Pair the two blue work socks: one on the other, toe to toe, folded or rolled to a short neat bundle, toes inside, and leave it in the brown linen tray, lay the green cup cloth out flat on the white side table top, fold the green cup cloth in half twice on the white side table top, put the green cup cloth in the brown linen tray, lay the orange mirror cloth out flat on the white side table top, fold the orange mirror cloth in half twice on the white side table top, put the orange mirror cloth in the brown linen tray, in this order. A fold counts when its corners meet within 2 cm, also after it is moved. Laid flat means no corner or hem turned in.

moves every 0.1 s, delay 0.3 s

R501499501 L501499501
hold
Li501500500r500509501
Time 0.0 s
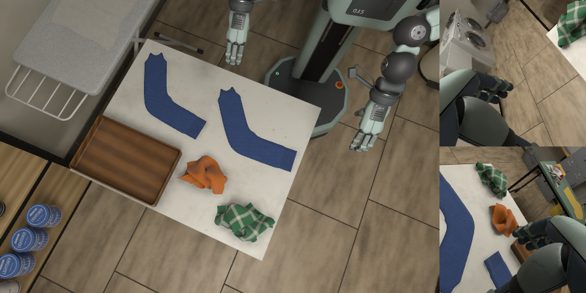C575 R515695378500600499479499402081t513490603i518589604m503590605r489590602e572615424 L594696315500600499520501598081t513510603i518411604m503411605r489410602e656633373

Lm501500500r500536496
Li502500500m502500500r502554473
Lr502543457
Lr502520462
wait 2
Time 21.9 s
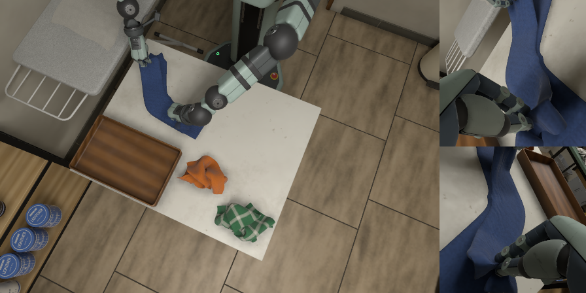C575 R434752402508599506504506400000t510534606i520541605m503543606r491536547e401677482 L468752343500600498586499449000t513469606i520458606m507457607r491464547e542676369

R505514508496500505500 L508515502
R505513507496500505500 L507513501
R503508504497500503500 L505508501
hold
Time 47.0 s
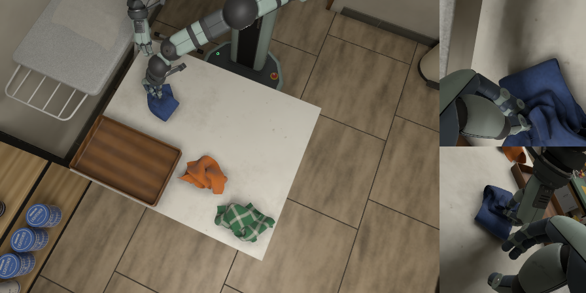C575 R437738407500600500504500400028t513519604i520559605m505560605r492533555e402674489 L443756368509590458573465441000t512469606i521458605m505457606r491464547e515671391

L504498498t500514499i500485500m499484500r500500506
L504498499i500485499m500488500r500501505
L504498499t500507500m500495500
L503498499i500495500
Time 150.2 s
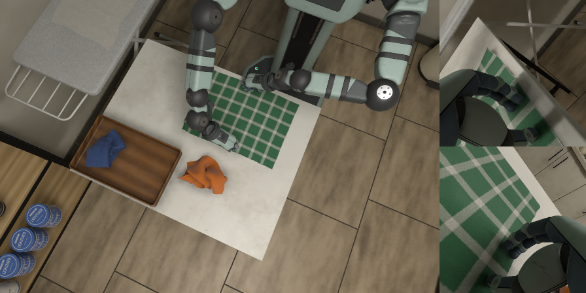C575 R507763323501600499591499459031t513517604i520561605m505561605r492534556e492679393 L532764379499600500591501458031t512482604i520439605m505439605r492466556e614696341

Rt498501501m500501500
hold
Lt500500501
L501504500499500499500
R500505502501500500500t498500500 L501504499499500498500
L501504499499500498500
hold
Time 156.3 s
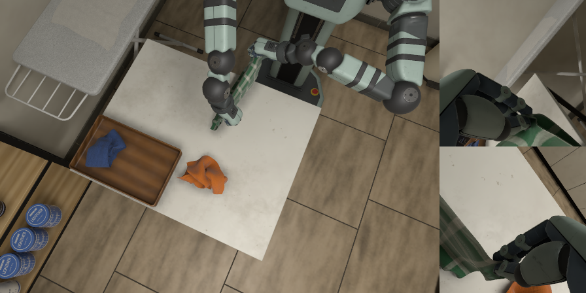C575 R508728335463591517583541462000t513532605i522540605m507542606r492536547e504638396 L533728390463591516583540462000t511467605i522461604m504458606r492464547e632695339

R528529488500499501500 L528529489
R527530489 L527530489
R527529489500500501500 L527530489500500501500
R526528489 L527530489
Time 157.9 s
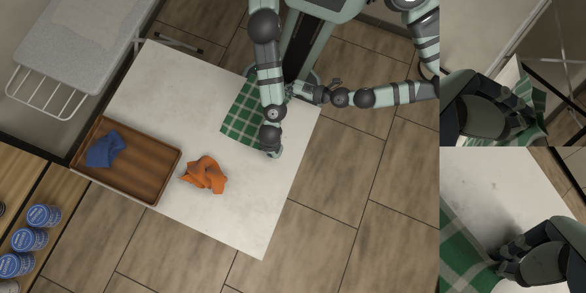C575 R541762320458589519581546463000t513532605i522540605m507542606r492536547e530673380 L566762375459589518581545463000t511467605i522461604m504458606r492464547e669704354

hold
hold
hold
R493490503499500499500 L493490504500500499500
R487480505499500498500 L487480506499500497500
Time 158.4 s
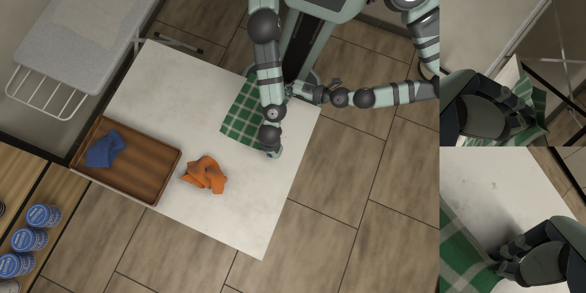C575 R541762320458589519581546463000t513532605i522540605m507542606r492536547e530673380 L566762375459589518581545463000t511467605i522461604m504458606r492464547e669704354

R481471507498500496500 L481472507498500496500
R478466509498500496500 L478468509498500496500
R477465509498500496500 L477466509499500496500
R477466509498499496500 L477466509499500496500
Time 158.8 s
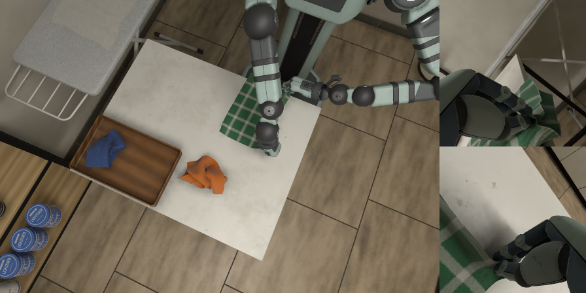C575 R537756321461590518582543463000t513532605i522540605m507542606r492536547e524665381 L562756377461591517583542463000t511467605i522461604m504458606r492464547e665702351

R475465510498500495500 L476466510498500495500e466488482
R472463511498500494500 L473465512497501494500e458486481
R469464512498500493500 L469465513497501493500
R466463513497500493500 L466464514497500493500
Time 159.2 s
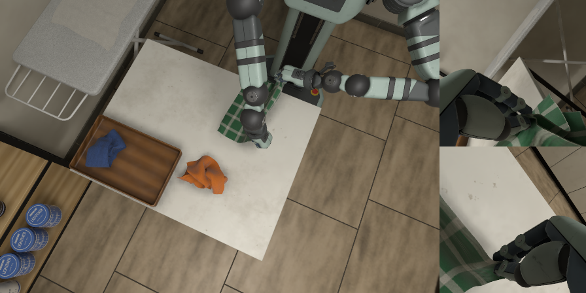C575 R527742325466593515584537461000t513532605i522540605m507542606r492536547e513651386 L552742380467593515585537462000t511467605i522461604m504458606r492464547e654697344

R465464514497500493500 L466464514497500493500
R465464514497500493500 L466465515496500493500
R464466514497500493500e471491524 L464467515497500493500e441464500
R461471514497500493500 L461471515497500493500e442468506
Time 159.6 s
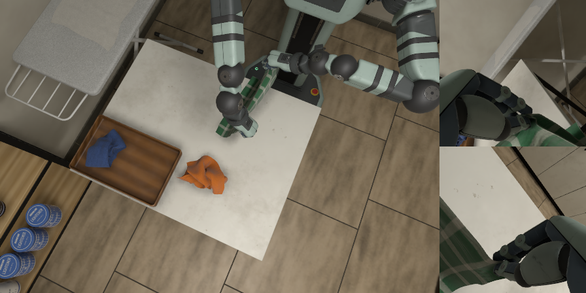C575 R514727329475596511588527460000t513532605i522540605m507542606r492536547e501641396 L539728385476596511588527460000t511467605i522461604m504458606r492464547e632686337

R457480512498500495500 L457480514498500495500e446476512
R454488511499500497500 L454488513498500497500e451484515
R453494510499499498500 L453494511499500498500e453489519
R453497510 L453497511e455493522
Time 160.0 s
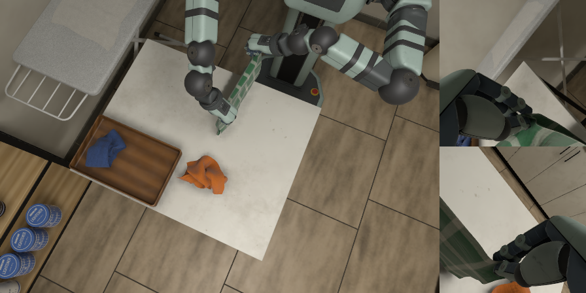C575 R498716335484598507589518459000t513532605i522540605m506542606r492536547e490638406 L523716390484599507590517459000t511467605i522461604m504458606r492464547e609673339

R453499510499500499500 L453499511500499499500e458494524
R456500510 L456499511e462496525
R465499509500500499500 L465499509499500500500e470497522
R476499506 L476499507
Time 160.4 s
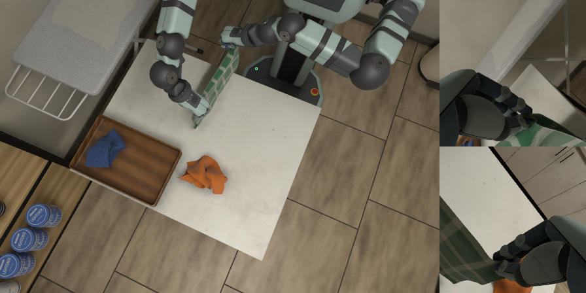C575 R479715338486599506590515459000t513532605i522540605m506542606r492536547e484642409 L503715394487599506590514459000t511467605i522461604m504458606r492464547e590669348

R489498503 L489499504
hold
hold
hold
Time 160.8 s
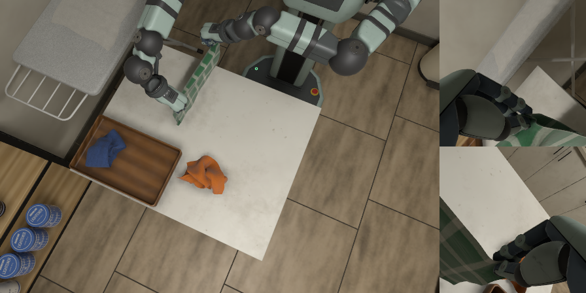C575 R467715341487599506590514459000t513532605i522540605m506542606r492536547e481646409 L492715396488599505590513459000t511467605i522461604m504458606r492464547e581668355

hold
hold
hold
R502499500
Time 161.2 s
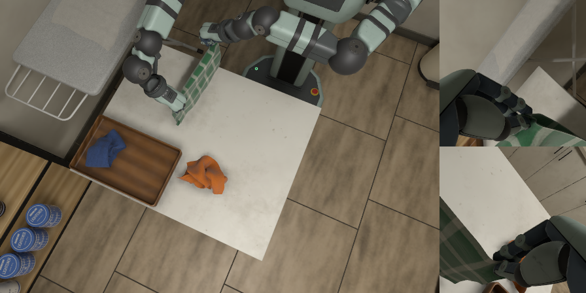C575 R467715341487599506590514459000t513532605i522540605m506542606r492536547e481646409 L492715396488599505590514459000t511467605i522461604m504458606r492464547e581668355

hold
hold
hold
hold
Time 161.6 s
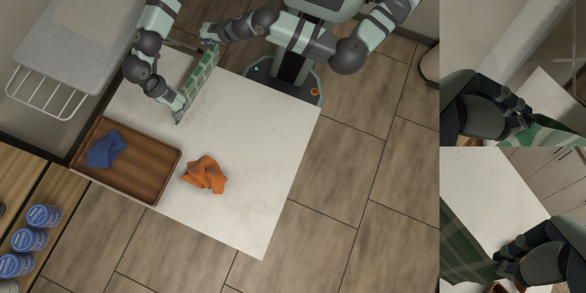C575 R467715341487599506590514459000t513532605i522540605m506542606r492536547e481646409 L492715396487599505590514459000t511467605i522461604m504458606r492464547e581668355

hold
hold
hold
hold
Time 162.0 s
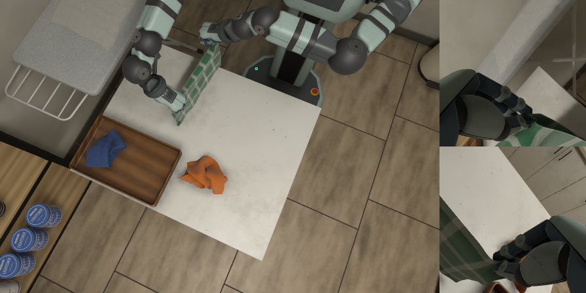C575 R467715341487599506590514459000t513532605i522540605m506542606r492536547e481646409 L492715396487599505590514459000t511467605i522461604m504458606r492464547e581668355

hold
hold
hold
hold
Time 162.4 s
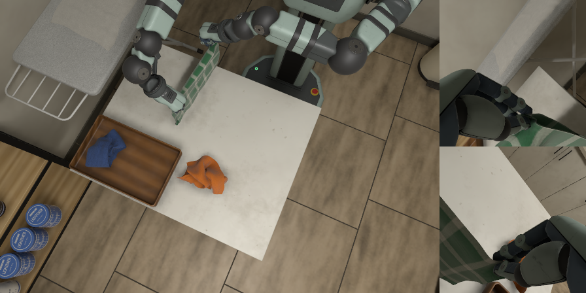C575 R467715341487599506590514459000t513532605i522540605m506542606r492536547e481646409 L492715396487599505590514459000t511467605i522461604m504458606r492464547e581668355

hold
hold
hold
hold
